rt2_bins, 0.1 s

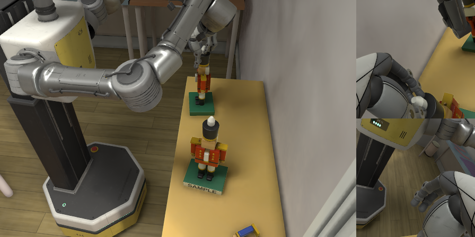R 528 30 324, 0 0 -100, -89 47 0, 59, tips 12 13 134, 26 88 135, 6 88 135, -11 44 71. L 568 174 299, 2 -1 -100, -86 51 -3, 12, tips 16 -37 133, 26 -65 135, 6 -64 135, -11 -47 60. Base. Camera 689 -835 899, -16 70 -70, 98 21 -1

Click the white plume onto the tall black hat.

0 128 128 128 128 128 128 109 128 128 128 128 128 128 128 128 128 128 128 128 128 128 128 128 128 128 254 128 128 128 128 128 128 128 128 128 128 128 128 128 128 128
